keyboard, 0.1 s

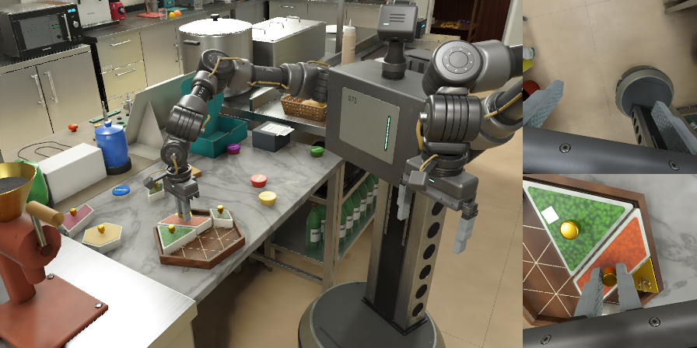R -237 722 1080, 0 100 0, -69 0 73, 17. L 288 476 655, 0 100 0, -55 0 84, 110. Base. Camera 789, -1 48 88, 100 2 0

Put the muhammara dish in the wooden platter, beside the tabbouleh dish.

R> a1 f1 x17
